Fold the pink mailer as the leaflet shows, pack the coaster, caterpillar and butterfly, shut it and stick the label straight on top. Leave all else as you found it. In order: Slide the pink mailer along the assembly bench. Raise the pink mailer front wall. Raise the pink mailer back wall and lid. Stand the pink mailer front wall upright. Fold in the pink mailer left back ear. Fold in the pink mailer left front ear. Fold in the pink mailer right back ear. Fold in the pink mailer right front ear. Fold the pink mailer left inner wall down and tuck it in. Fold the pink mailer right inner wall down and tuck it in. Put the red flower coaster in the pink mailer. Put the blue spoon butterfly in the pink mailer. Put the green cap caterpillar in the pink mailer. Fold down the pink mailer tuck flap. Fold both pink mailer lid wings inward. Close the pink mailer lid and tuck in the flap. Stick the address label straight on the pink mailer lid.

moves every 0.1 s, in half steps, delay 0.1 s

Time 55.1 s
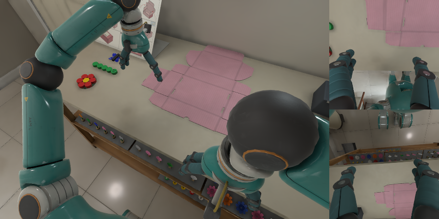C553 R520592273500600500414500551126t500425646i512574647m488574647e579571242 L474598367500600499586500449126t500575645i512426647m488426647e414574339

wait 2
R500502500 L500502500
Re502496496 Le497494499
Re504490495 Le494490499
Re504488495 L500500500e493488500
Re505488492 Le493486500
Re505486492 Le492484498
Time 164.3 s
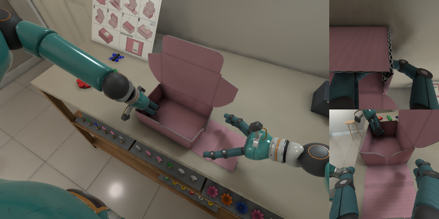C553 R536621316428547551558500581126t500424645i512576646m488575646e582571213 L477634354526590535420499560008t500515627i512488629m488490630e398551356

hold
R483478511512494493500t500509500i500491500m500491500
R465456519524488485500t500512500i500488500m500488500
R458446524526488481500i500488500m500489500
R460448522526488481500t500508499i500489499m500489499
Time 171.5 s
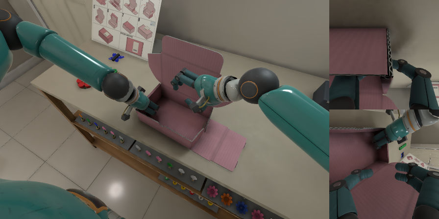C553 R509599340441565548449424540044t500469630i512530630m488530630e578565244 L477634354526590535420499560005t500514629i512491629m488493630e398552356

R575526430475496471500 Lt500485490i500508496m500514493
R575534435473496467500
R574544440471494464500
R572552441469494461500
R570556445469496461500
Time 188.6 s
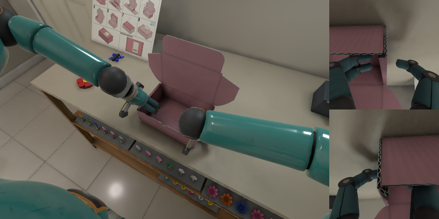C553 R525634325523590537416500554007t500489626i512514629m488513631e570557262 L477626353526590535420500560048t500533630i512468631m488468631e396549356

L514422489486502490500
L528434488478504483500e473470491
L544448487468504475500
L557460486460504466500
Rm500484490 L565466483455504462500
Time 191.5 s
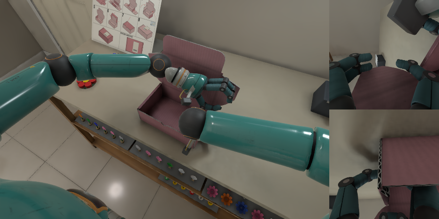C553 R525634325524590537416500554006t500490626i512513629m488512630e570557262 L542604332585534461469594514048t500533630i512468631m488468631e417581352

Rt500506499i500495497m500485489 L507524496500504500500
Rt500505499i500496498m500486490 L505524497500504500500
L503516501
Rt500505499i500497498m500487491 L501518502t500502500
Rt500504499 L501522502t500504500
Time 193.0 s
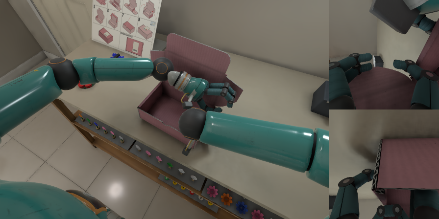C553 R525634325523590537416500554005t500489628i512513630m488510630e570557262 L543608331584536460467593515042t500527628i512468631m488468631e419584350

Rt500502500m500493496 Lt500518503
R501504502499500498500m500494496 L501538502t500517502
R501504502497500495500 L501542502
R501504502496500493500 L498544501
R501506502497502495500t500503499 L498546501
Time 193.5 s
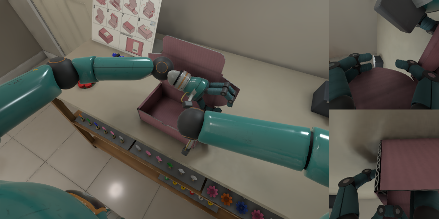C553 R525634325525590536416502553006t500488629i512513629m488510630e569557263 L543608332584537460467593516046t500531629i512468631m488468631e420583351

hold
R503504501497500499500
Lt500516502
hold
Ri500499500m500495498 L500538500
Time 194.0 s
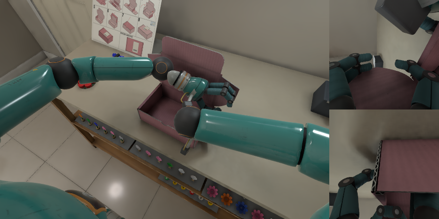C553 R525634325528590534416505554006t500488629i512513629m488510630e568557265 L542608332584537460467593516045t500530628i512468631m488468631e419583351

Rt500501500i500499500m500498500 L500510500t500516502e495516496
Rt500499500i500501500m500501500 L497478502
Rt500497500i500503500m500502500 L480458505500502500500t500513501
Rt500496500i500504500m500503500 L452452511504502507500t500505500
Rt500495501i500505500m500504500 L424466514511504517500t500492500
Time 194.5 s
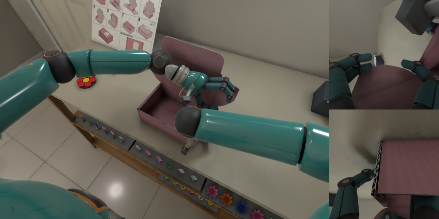C553 R525635325527590534416505554009t500487629i512514629m488512630e568557265 L539602333583539460465592517059t500545630i512468631m488468631e418579352

Rt500489502i500510501m500512500 L400488522515504524500t500489500e425428520
Ri500507501m500510500 L389496526518504529500e424424514
Rt500493500i500505501 L383498528517504532500t500494499e426432506
Ri500502501m500503501 L383498528517504532500e426440499
Rt500499499 L383500528518506533500e428446493
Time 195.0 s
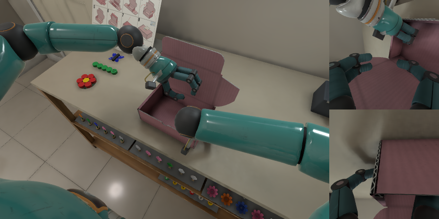C553 R525635325527590534416505554030t500476630i512523630m488523630e568557265 L511599339569563465445578531048t500534630i512468631m488468631e398560357

L385500527518506533500e434452489
Ri500501500 L386500528518504533500e437456485
L386500528518504533500e440458483
L385500527517504534500e445464480
L385500527517504534500e444470478
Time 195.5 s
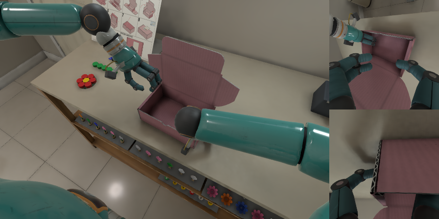C553 R525634325527590534416505554031t500475630i512524631m488524631e568557265 L479599346546585475427552544048t500533629i512468631m488468631e380547353

L385502527517504532500e449470475
L386500528517506532500
L393502524517504532500
L432500516511502521500
hold
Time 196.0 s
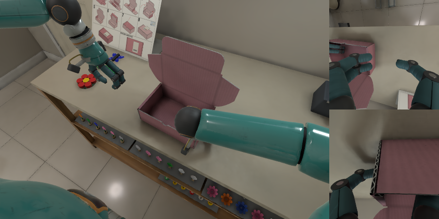C553 R525634325528590534416505554032t500475630i512524631m488524631e568557265 L448600353519597489418522553048t500533629i512468631m488468631e365540346

L499500503
hold
R500494500t500496500i500504500m500504500
R498464497
R499432494
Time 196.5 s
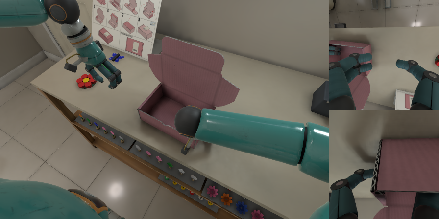C553 R525633325528590534416505554034t500473630i512525631m488525631e568557264 L447600354517598489418521553048t500533629i512468631m488468631e364540346

R499416491501500502500e508444479
R502418485499500506500
R514426466492500514500
R525440445485498526500
R535446427480498536500
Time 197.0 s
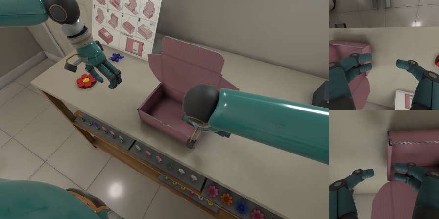C553 R526612319520593531415501553039t500471630i512528631m488527631e571544256 L447600354517598489418521553048t500533629i512468631m488468631e364539346

R540452416477498542500
R542456413478498544500
R541460421479496541500
R524474452486498527500
R507492484
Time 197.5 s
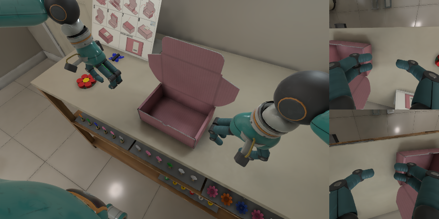C553 R536600297484598513418479553039t500471630i512528631m488527631e580539224 L447600354517598489418521553048t500533629i512468631m488468631e364539346

hold
R500502500
B501500500
B509503500
B523507500
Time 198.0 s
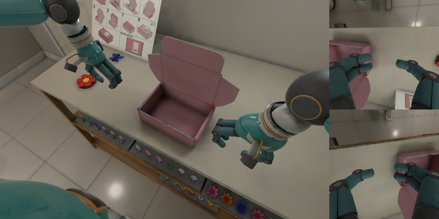C553 R536600296482598512418479553039t500471630i512528631m488527631e580539221 L447600354517598489418521553048t500533629i512468631m488468631e364539346

B535510500
B538511500
B530509500
B514505500
hold
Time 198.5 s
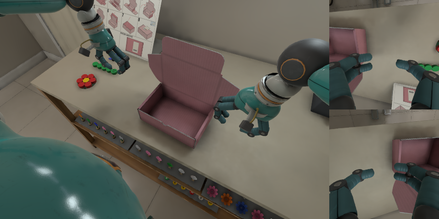C553 R540600314482598511418479553039t500471630i512528631m488527631e584539237 L452600372517598488418521553048t500533629i512468631m488468631e368539362

hold
R499500498500500500500
hold
hold
hold
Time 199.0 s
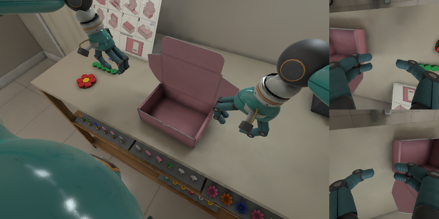C553 R540600313482598512418479553039t500471630i512528631m488527631e584539238 L451600371517598489418521553048t500533629i512468631m488468631e368539362

hold
hold
hold
Lt500501502i500499502m500499502
Lt500509510i500490509m500491509
Lt500522516i500475515m500476515
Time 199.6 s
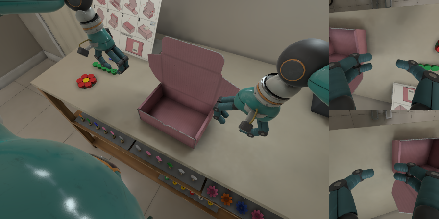C553 R540600313482598512418479553039t500471630i512528631m488527631e584539238 L451600370517598489418521553048t500533629i512468631m488468631e368539362

Lt500535515i500464514m500465514
Lt500530508i500469507m500468507
Lm500481502
Lt500510499i500492500m500492500
Lt500505499i500497500
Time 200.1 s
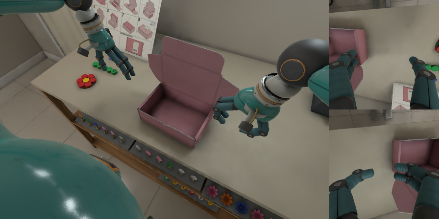C553 R540600313482598512418479553039t500471630i512528631m488527631e584539238 L451600370517598489418521553124t500570647i512429647m488428647e368539362

Lt500503499
Rt500499501i500501501m500502501
Rt500491509i500510509m500510509
Rt500479516i500527516m500527516
Rt500465515i500539514m500539514
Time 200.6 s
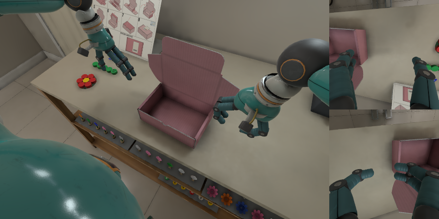C553 R540600313482598512418479553044t500469632i512530633m488530633e584539238 L451600370517598489418521553126t500575646i512426647m488426647e368539362

Rt500467508i500535507m500535507
Rt500477502i500521501
Rt500486498i500509499m500509499
Rt500493499i500503500
Rt500496499
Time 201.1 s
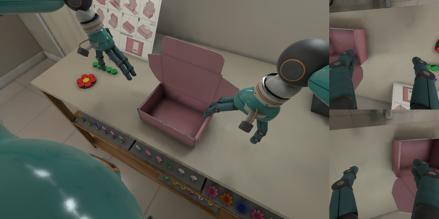C553 R540600313482598512418479553126t500428646i512573646m488573647e584539238 L451600370517598489418521553126t500575646i512426647m488426647e368539362

Rt500503500i500496500m500496500 L497502502
Rt500512500i500488500m500488500 L467510518502500503500
Rt500512500i500488500m500488500 L430520539504500507500
Rt500510500i500489500m500489500 L413524549505500509500
Rt500507500i500489500m500489500 L411524550506500510500
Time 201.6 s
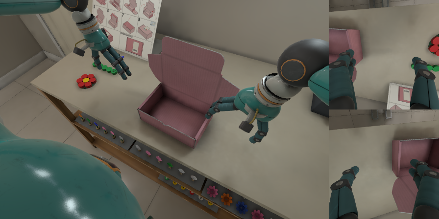C553 R540600313482598512418479553111t500435646i512564647m488563647e584539238 L444602375515598490417518553126t500575646i512426647m488426647e363540360

Rt500506500i500489500m500489500 L413526549506502510500
Rt500505500i500489500m500489500 L413526549506502510500
Rt500506500i500489500m500489500 L410526548506500510500
Rt500507500i500489500m500488500 L410524548506500510500
Rt500508499i500488500m500488500 L413524549508500509500
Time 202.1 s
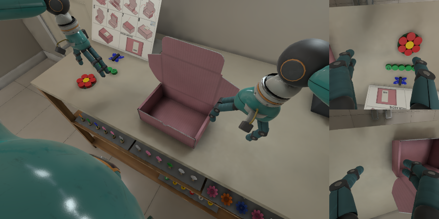C553 R540600313482598512418479553087t500444646i512549647m488548647e584539238 L419609388506600495417508555126t500575646i512426647m488426647e352541353

Rt500509499i500488500m500488500 L418524546508500509500
Rt500509500i500488500m500488500 L445516529504500507500
Rt500509500i500488500m500488500 L481506512
Rt500509500i500489500m500489500 L499500503
Rt500511500i500494500m500494500
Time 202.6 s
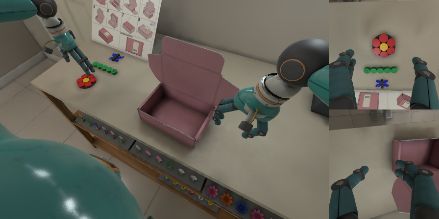C553 R540600313482598512418479553054t500458646i512530647m488529647e584539238 L402614398500600500417500555126t500575646i512426647m488426647e348541349

Rt500512500i500495500m500496500
Rt500512500
Rt500501499i500496499m500497499
Rt500507498i500493498m500493498
Rt500501500i500499500m500499500 L499514498t500494500i500507500m500507500
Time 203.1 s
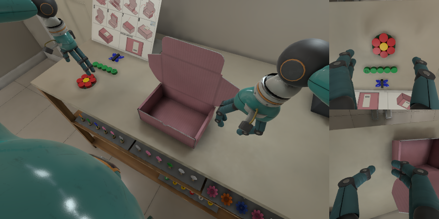C553 R540600313482598512418479553035t500471646i512524647m488524647e584539238 L402614398500600500416500555126t500575646i512426647m488426647e348541349

Rt500509499i500496499m500495499 L498548497t500488500i500512500m500512500
Rt500514496i500492497m500492497 L498574497i500512500
Rt500501501i500503501m500503501 L499576498t500493500i500503500m500503500e510510513
L499564498t500494502i500505501m500504501
L502552499t500501500i500503500m500503500
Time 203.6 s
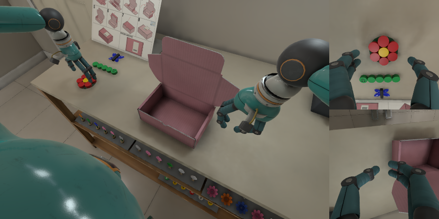C553 R540600313482598512418479553017t500482643i512516644m488516644e584539238 L402627397500600500416500555108t500563646i512438647m488437647e349543351

L499544498t500500499m500503499
Rt500499500 L500522500t500500498i500501499m500502499
L500508500t500492501i500506501m500505501
Lt500480502i500516502m500515502
Lt500476501i500519502m500519502
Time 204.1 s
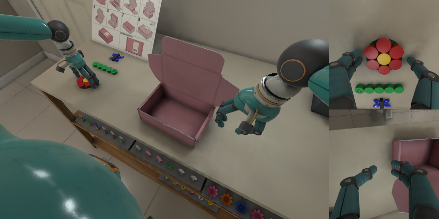C553 R540600313482598512418479553031t500475646i512523647m488523647e584539238 L402635397501600500417501555105t500561646i512440646m488440647e351545352

Lt500483501i500514501m500513501
L497506499t500489499i500510500m500509500
L497504499i500508499
Lm500506499
Lt500493499i500510499m500509499
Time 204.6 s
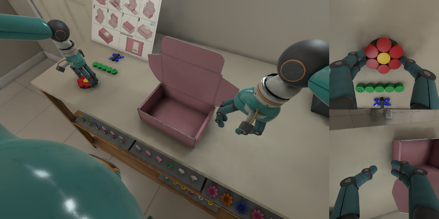C553 R540600313482598512418479553031t500475646i512523647m488523647e584539238 L402634397500600500417500555076t500545647i512452648m488452648e351545352

Lt500490499i500511499m500510499
L497502499t500488498i500512499m500510499
Lt500487498m500510499
Li500512499m500511499
hold
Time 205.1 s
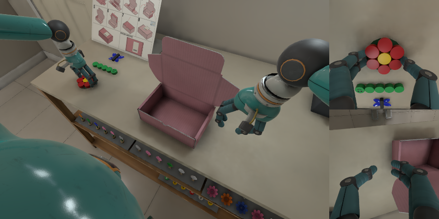C553 R540600313482598512418479553031t500475646i512523647m488523647e584539238 L402634397500600500416500555072t500544646i512455647m488454647e351545352

Lt500486498i500513499m500512499
hold
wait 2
L503458498
L512418493
L529412482
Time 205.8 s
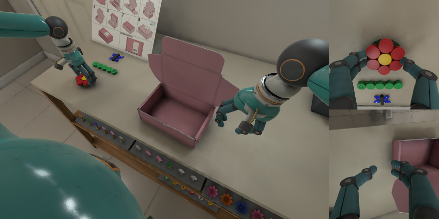C553 R540600313482598512418479553031t500475646i512523647m488523647e584539238 L403626396500600500416500555071t500544645i512456646m488455646e349543351

L544430473
L567454461
L586474449
L594482442e542498533
L597486440
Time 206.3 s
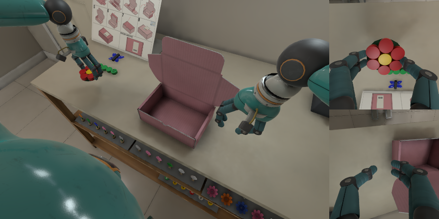C553 R540600313482598512418479553031t500475646i512523647m488523647e584539238 L419614386500600500416500555071t500544645i512456646m488455646e353542353

L600488441
L600488441
L600488441
L598492442e587500538
L600492445e594496534
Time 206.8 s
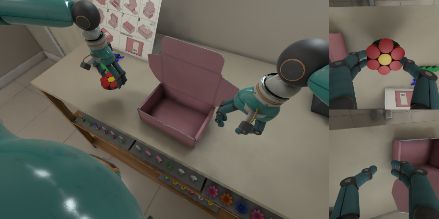C553 R540600313482598512418479553031t500475646i512523647m488523647e584540238 L449611368499600500416499555071t500544645i512456646m488455646e376542367

L601494447e602500529
L604498448e608502523
L605500449e610504514
L606500451e614504505
L604502452e611508497
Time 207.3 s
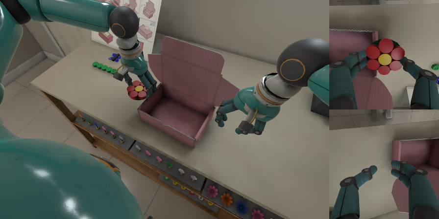C553 R540600313482598512418479553031t500475646i512523647m488523647e584539238 L474610356499600500416499555071t500544645i512456646m488455646e399543371

L604502452e610508488
L598502456e599502481
L560502472e562504485
Le520502495
hold
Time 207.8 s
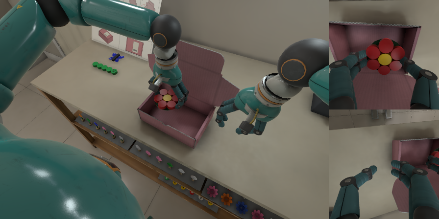C553 R540600313482598512418479553031t500475646i512523647m488523647e584539238 L497610346499600500416499555071t500544645i512456646m488455646e426544368

L498498501501500497500
L500498500
hold
L500508500
L502538503
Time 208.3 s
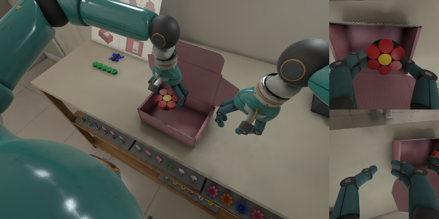C553 R540600313482598512418479553031t500475646i512523647m488523647e584539238 L497611346500600500416500555071t500544645i512456646m488455646e426544368

L503570505
L501580506
L502574503e506534501
L501564502
L500550500
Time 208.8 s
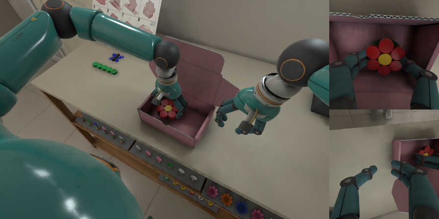C553 R540600313482598512418479553031t500475646i512523647m488523647e584539238 L497630347500600500416500555071t500544645i512456646m488455646e428554369

L500530500
hold
L500500500
hold
Lt500489500i500509500m500509500
Lt500496500i500503500m500503500
Lt500501500i500499500m500499500
Lt500502500i500498500m500498500
Lt500503500i500497500m500497500
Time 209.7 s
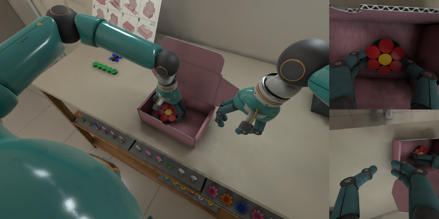C553 R540600313482598512418479553031t500475646i512523647m488523647e584539238 L497633347500600500416500555074t500545645i512455646m488454646e428557369

Lt500504500i500496500m500496500
Lt500514500i500488500m500488500
Li500488500
Li500491500
hold
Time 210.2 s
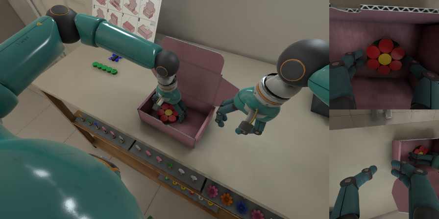C553 R540600313482598512418479553031t500475646i512523647m488523647e584539238 L497633347500600500416500555098t500558646i512443647m488443647e428557369

Lt500501500
hold
hold
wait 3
L500492500
L499454498
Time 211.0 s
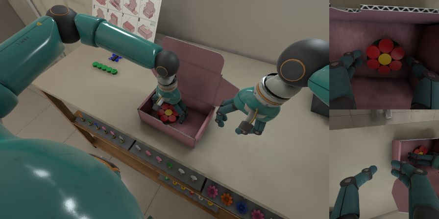C553 R540600313482598512418479553031t500475646i512523647m488523647e584539238 L497633347500600500416500555102t500560646i512442647m488442647e428557369

L496414498
L491400501500502500500
L478412506498508501500
L448442523498520501500e444464509
L416472540501532502500e410474513
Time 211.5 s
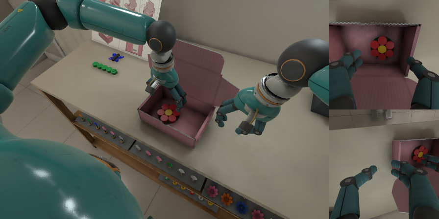C553 R540600313482598512418479553031t500475646i512523647m488523647e584539238 L493612348500600500419500559102t500560646i512442647m488441647e424547369

L399488550500540500500
L395494555500544500500
L400502562501544502500
L409500570501544502500
L419502578499544503500
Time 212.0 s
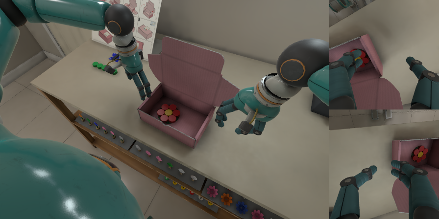C553 R540600313482598512418479553031t500475646i512523647m488523647e584539238 L467610363501600500447500585102t500560646i512442647m488441647e395544371

L427504587499544503500e431498484
L438506597501544502500e449500487
L447504605501544502500e466502490
L451506610501544502500
L452506612500544500500
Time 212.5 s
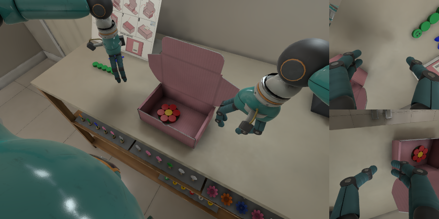C553 R540600313482598512418479553031t500475646i512523647m488523647e584539238 L449610388500600500485500599102t500560646i512442647m488441647e378545368

L453508611500544500500
L454506613503546501500
L456506612503546501500
L457506609503544501500
L459506598501538502500
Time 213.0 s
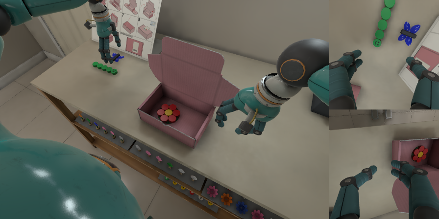C553 R540600313482598512418479553031t500475646i512523647m488523647e584539238 L436613419500600499526501597102t500560646i512442647m488441647e380549369

L466506587503534501500
L473504571503528501500
L486502539503516501500
L497500511
L501500502500502500500
